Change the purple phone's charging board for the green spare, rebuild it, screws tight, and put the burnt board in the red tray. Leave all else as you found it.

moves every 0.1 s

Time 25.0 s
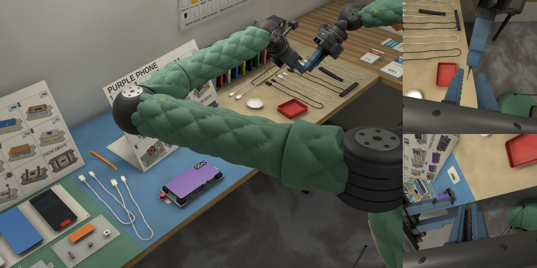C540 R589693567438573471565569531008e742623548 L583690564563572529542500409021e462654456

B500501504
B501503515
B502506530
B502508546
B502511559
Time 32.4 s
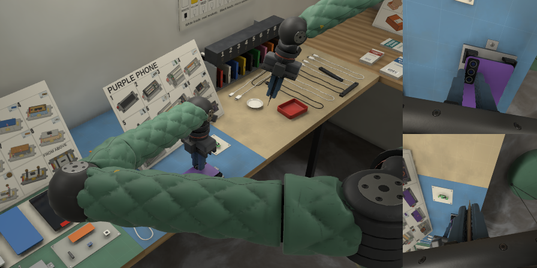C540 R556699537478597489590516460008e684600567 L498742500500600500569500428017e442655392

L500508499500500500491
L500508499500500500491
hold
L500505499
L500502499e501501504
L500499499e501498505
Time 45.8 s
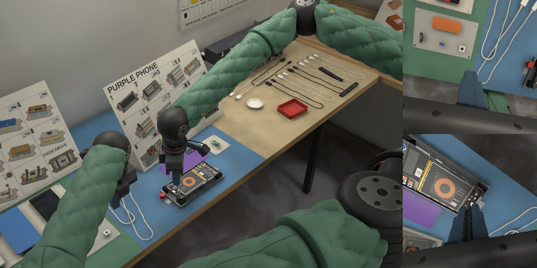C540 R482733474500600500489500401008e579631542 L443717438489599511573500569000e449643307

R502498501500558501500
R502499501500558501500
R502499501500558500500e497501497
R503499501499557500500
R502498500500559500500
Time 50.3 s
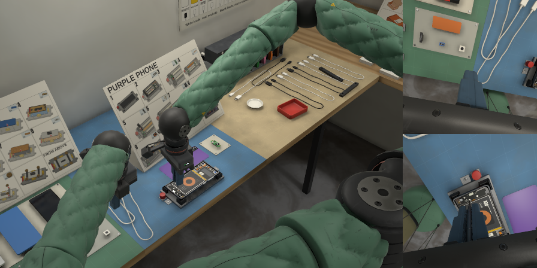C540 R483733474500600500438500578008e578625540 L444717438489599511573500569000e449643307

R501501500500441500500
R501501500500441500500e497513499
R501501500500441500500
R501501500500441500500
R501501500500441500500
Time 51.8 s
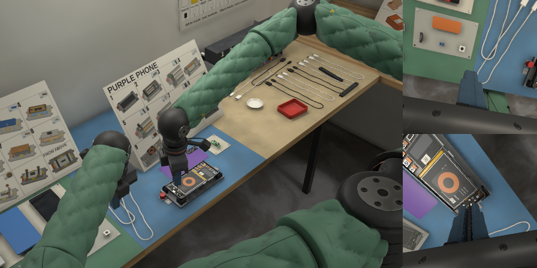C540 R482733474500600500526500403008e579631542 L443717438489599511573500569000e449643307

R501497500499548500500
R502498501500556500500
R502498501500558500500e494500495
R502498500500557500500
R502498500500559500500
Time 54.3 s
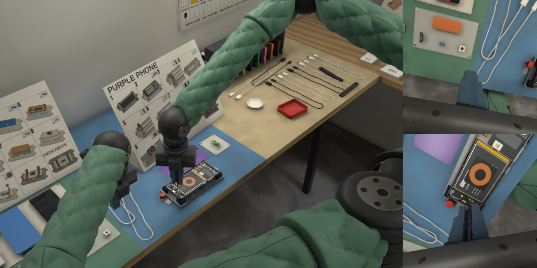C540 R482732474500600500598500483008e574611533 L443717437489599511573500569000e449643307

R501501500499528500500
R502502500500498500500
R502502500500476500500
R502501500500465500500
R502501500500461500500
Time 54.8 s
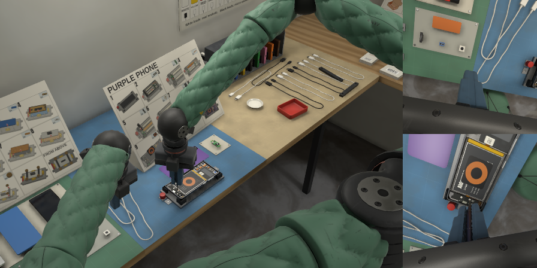C540 R482733474500600500599500485008e574612533 L444717438489599511573500569000e449643307

R503501500500460500500e498517503
R503501500500460501500
R502501500500462500500
R502501500500476500500
R502502500500490500500
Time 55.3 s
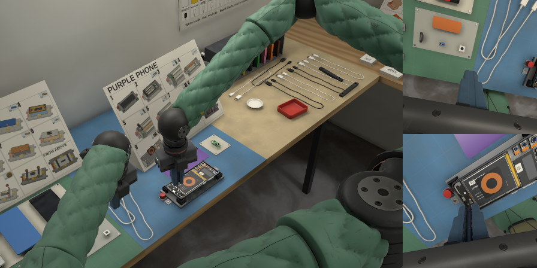C540 R482733474500600500589500545008e575616535 L444717438489599511573500569000e449643307

hold
hold
R502501501500476500500
R502501501500453500500e499514502
R502501502500442500500
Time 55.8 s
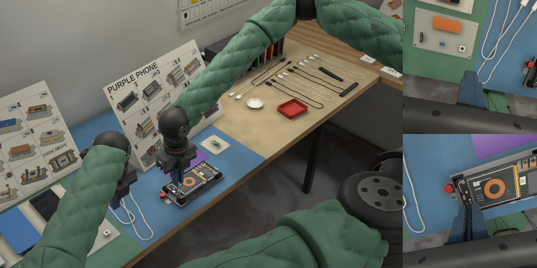C540 R482733474500600499571500571008e576618537 L443717437489599511573500569000e449643307

R502501501501441501500
R502501501501441501500
R502501501500442500500
R502501501500442500500e499516502
R502501501500442500500
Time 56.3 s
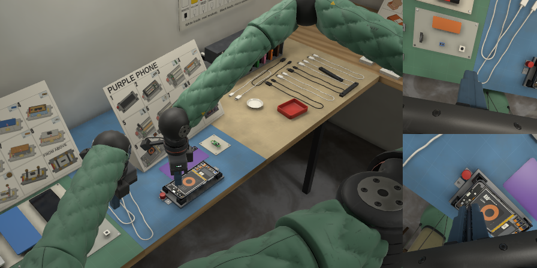C540 R483733474500600500474500596008e577623539 L443717438489599511573500569000e449643307

R501501501500442500500
R501501501500442500500
R501501501500443500500e498513500
R501501501501442500500
R501501500501442500500
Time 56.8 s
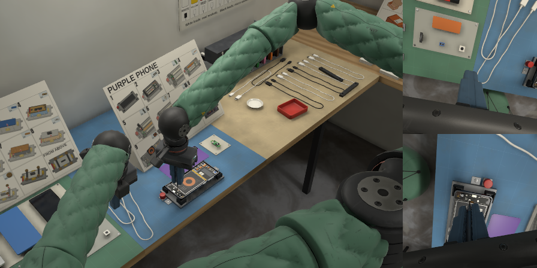C540 R482733475500600500404500527008e578627541 L444717438489599511573500569000e449643307

R501501500501441500500
R501501500500442500500e496512498
R501501500500441500500
R501501500500441500500
R501501500500441500500
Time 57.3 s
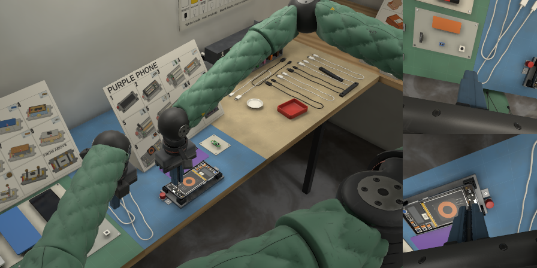C540 R482733474500600500428500431008e579630542 L444717438489599511573500569000e449643307

R501501500500441500500e497509498
R501501500500441500500
R501501499501441500500
R501501499501447500500
R502499500500471501500
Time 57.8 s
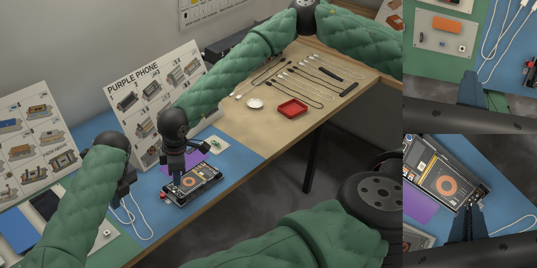C540 R482733474500600500512500401008e579632542 L444717437489599511573500569000e449643307

R502497500500502501500
R501496500500531500500e497500497
R501496500500548500500e493498494
R501497500500556500500e494500495
R502498501500558500500
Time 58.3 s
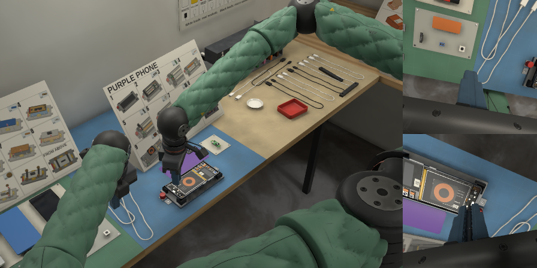C540 R482732474500600500479500402008e579630541 L443717438489599511573500569000e449643307

R503500501500558500500
R502498501500558501500e497499497
R502498500500558501500
R502498500500558500500
R503498500499558500500e494500495
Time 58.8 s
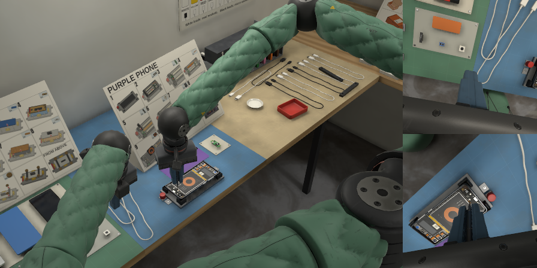C540 R482732475500600500405500468008e579628541 L444717438489599511573500569000e449643307

R502498500500558501500
R502498499500558501500
R503499499500558500500
R502499499500558500500e494498494
R502499499500557500500
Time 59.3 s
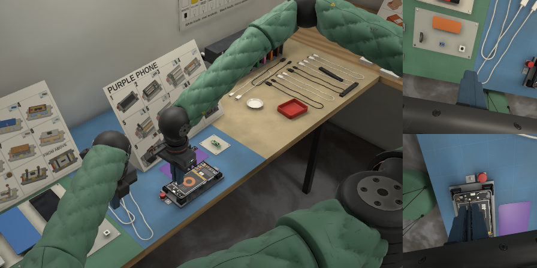C540 R483733474500600500432500573008e578624540 L444717438489599511573500569000e449643307

R502498499500558501500
R502498499500558501500e494497494
R502498499500558500500
R501498499499559500500
R501498500500558500500e492496492
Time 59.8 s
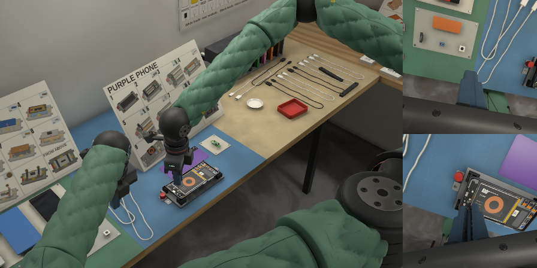C540 R483732474500600500529500596008e577619538 L444717437489599511573500569000e449643307

R501498500500558500500
R501498499500557500500
R501499499500559500500e491496490
R500498499500558500500
R501498499500557500500
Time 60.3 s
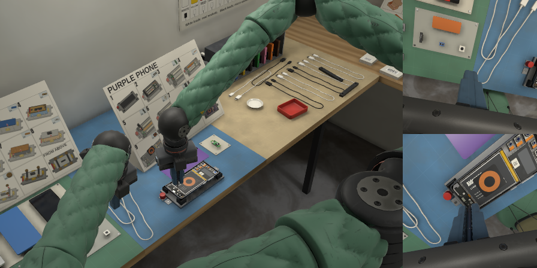C540 R482733474500600500597500524008e574613534 L444717438489599511573500569000e449643307

R501498500500559500500
R501499500500553500500e490494488
R501501500500526500500
R501502500500497501500
R502502500500476500500
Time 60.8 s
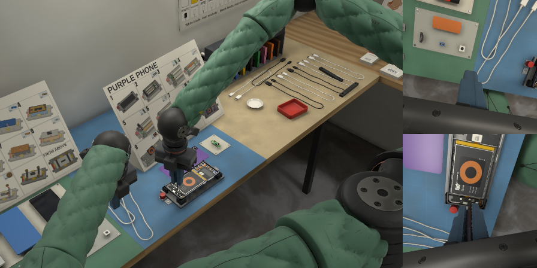C540 R482733474500600500593500463008e573609531 L444717437489599511573500569000e449643307

R502502500500466500500
R502502500500462500500
R502502500500460500500
R502502500500460500500
R502502500500463501500
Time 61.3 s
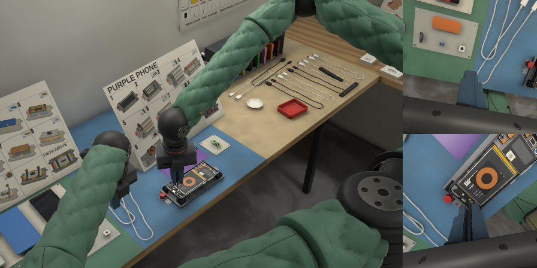C540 R482733474500600500598500519008e574614534 L444717438489599511573500569000e449643307

R502502500500475501500
hold
hold
hold
R502501501500476500500e497511500
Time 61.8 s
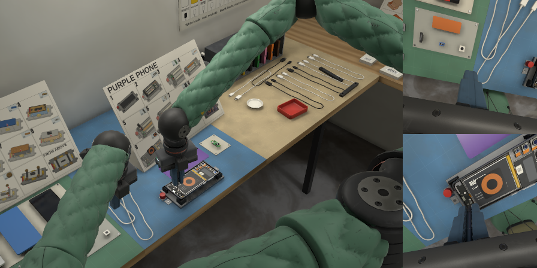C540 R482733474500600500589500546008e575616535 L444717438489599511573500569000e449643307

R502501501500453500500
R502501501500443500500
R502501501500443501500
R502501501500457501500e498514501
R502501501500471501500
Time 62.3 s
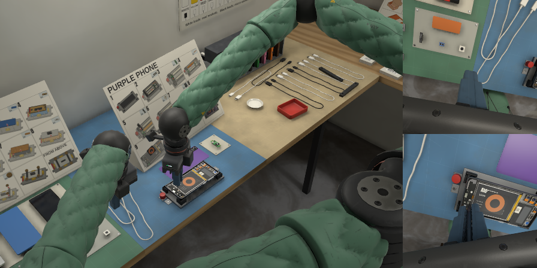C540 R483733474500600500524500597008e577620538 L444717438489599511573500569000e449643307

R501498499500513500500
hold
hold
R502499500
hold
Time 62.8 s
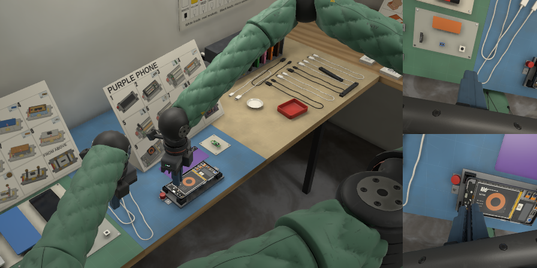C540 R482733474500600500535500594008e576619538 L443717438489599511573500569000e449643307

R502499500500500500500
R502500500500505500500
R502501500500513500500
R501502499500529500500
R501502499500545500500
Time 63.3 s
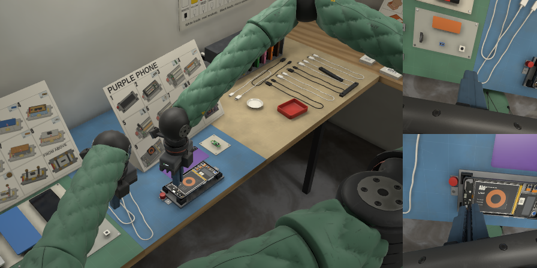C540 R482733474500600500553500585008e576619537 L444717438489599511573500569000e449643307

R501502499500555500500
R501501499500557500500
R501500499500541499500e491498491
R501498500500521500500
R498498504500512500500
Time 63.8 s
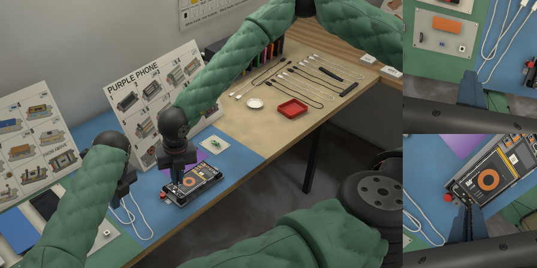C540 R482733474500600500597500525008e575614535 L443717438489599511573500569000e449643307

R492498510500518500500
R492498509500524500500
R496498505500526500500
R500498500500525500500
R501498500500525501500
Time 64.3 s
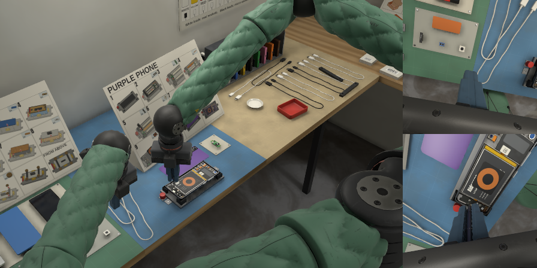C540 R479733477500600500599500486008e574613534 L443717438489599511573500569000e449643307

R501498500501525501500
R501499500500525500500
R501499499500518500500
hold
R502498500
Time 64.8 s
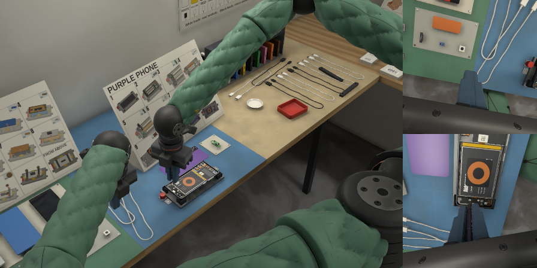C540 R479733477500600500588500453008e573611532 L443717438489599511573500569000e449643307

R502498500500500500500
hold
R501499500500494500500
R502501500500486500500
R502501499500477500500
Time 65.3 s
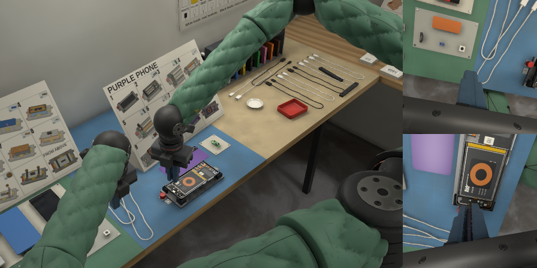C540 R479733477500600500594500465008e573612532 L444717437489599511573500569000e449643307

R502501499500468500500
R502501499500462500500
R502501500500461500500e498516502
R502501500500461500500
R502501500500461500500
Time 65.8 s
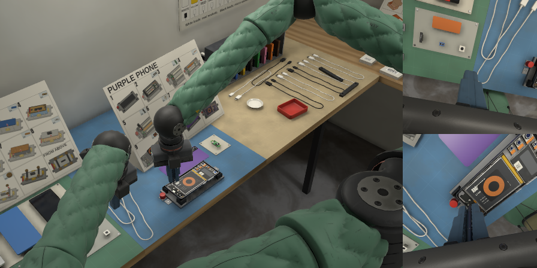C540 R479733477500600501595500530008e574616535 L444717438489599511573500569000e449643307

R502501500500472500500
hold
hold
hold
R502499500
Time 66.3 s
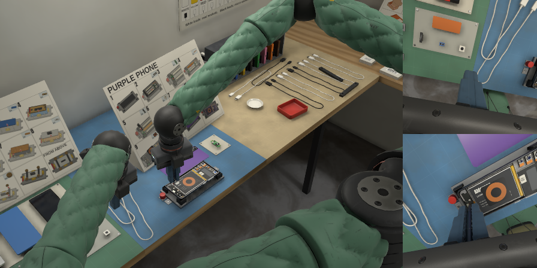C540 R479733477500600500588500547008e575617536 L444717438489599511573500569000e449643307

R502498500500501500500
R502498500500507500500
R502498499500516500500
R501498499500527500500
R501498499500534500500
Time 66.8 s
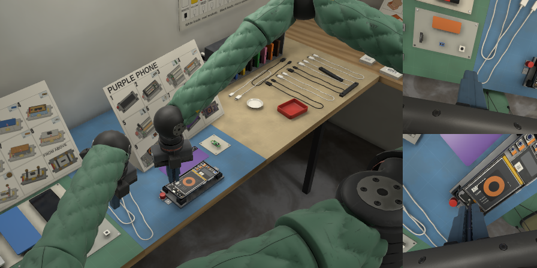C540 R479733477500600500598500520008e574616535 L444717438489599511573500569000e449643307

R501498500500538501500e493496492
R501498500500538501500
R501498500500538500500
R501499500500535500500
R501500500500516500500
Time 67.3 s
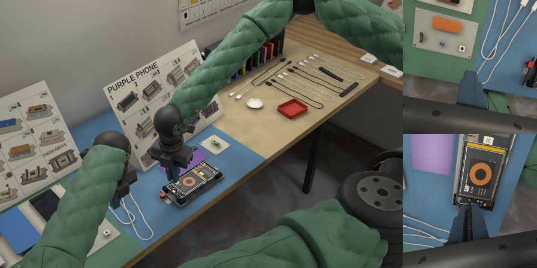C540 R479733477500600500591500458008e573611532 L443717438489599511573500569000e449643307

R501501500500493500500
R502501500500475500500
R502500500500466500500
R502500500500462500500
R502500500500460500500
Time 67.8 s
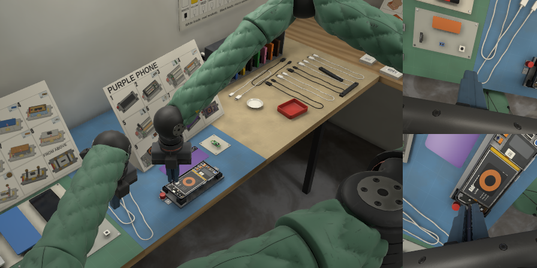C540 R479733477500600500600500506008e574615534 L444717438489599511573500569000e449643307

R502500500500461500500
R502500500500463500500
R502500500500476500500
hold
hold
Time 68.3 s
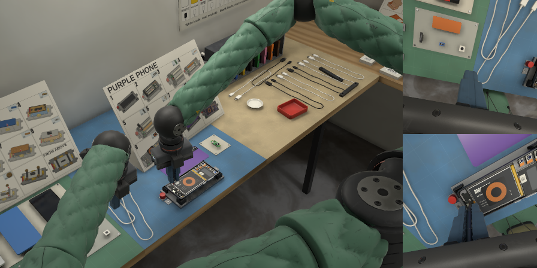C540 R479733477500600500589500547008e575618536 L444717438489599511573500569000e449643307

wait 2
R502501500500492500500e495508497
R502502500500481500500
R502503500500465500500
R502503500500453500500
R502503501500445500500
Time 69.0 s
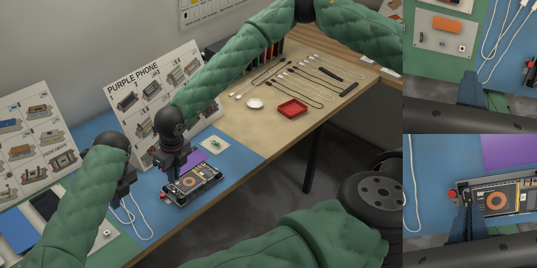C540 R479733477500600501560499580008e575620537 L444717437489599511573500569000e449643307

R502503501499444500500e499516502
R502503501499443500500
R502503501500443500500
R502503501501443500500
R502503501500443500500
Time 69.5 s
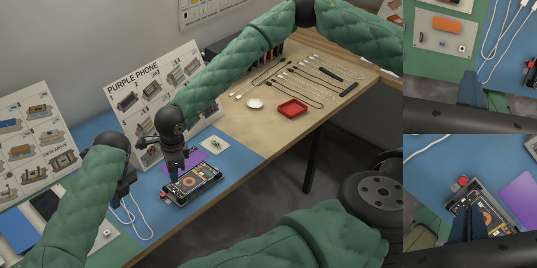C540 R479733477500600500465500594008e577625539 L444717437489599511573500569000e449643307

R501503501500442500500
R501503501500443500500e497514499
R501503500500443500500
R501503500500442500500
R501503500500443500500
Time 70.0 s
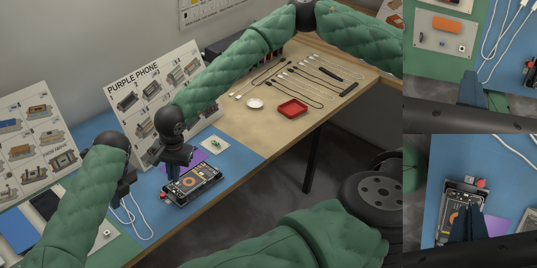C540 R479733477500600500402500520008e578629541 L444717438489599511573500569000e449643307

R501503500500443500500e496514498
R501503500500443500500
R501503500500443500500
R501503500500443500500e497511498
R501503500500443500500
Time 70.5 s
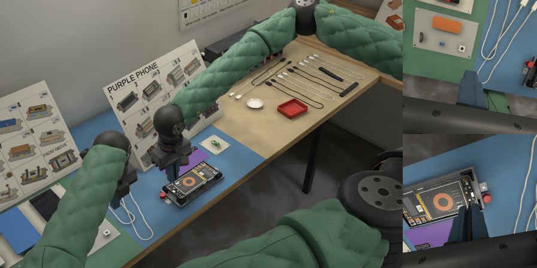C540 R479733477500600500430500429008e578631541 L444717438489599511573500569000e449643307

R501503499500442500500
R501503499500443500500
R502503499500442500500e497511498
R502502499500448501500
R502500500500472501500
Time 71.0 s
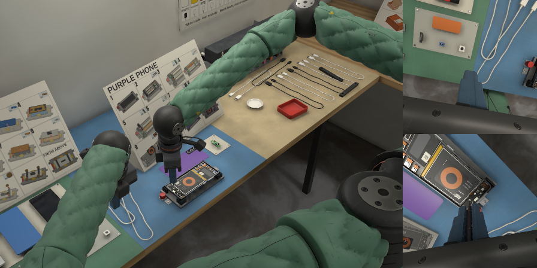C540 R479733477500600500521500402008e579633542 L444717438489599511573500569000e449643307

R502498500500503500500
R502497501500531500500
R502497501500548500500e494500495
R502498501500556500500
R502498501500558500500
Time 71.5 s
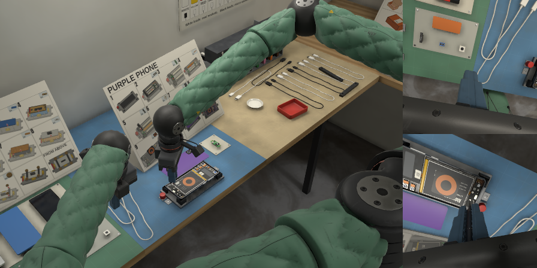C540 R479733477500600500470500405008e579632542 L443717438489599511573500569000e449643307

R502498500500559501500
R502498500500558501500e494500495
R502498500500557500500
R502498500499559500500
R502499500500558500500e495499495
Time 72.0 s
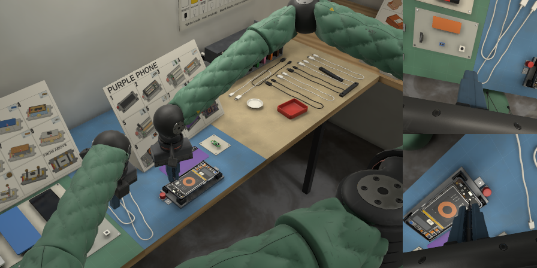C540 R479733477500600500402500478008e578630541 L443717438489599511573500569000e449643307

R502499501500558500500
R502498500500558501500
R503498499500558501500
R503498499500559500500e494496494
R502499499500558500500
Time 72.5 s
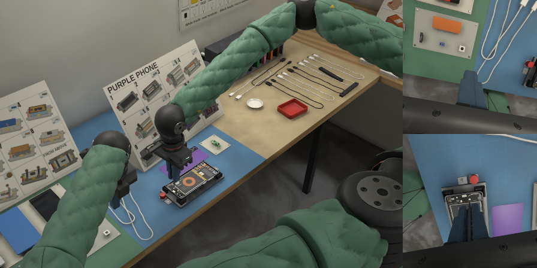C540 R480733477500600500432500573008e578626540 L444717438489599511573500569000e449643307

R501498499500558500500
R502498498500559500500
R502498499500558500500e493497493
R502499499500558500500
R501499499500557501500
